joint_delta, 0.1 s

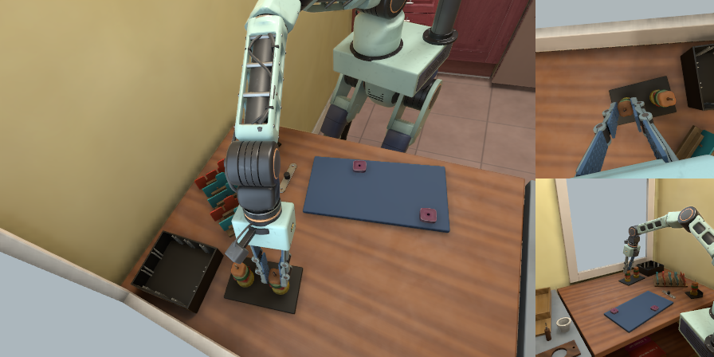R joints 6 62 44 61 -42 55 5, 720 198 93, 24 14 -96, 49 -87 0, 28. Torso joints 307. Base. Camera 794 404 689, -32 -51 -80, -67 72 -19

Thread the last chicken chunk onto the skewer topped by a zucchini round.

R500501501498503504498497 B500500500
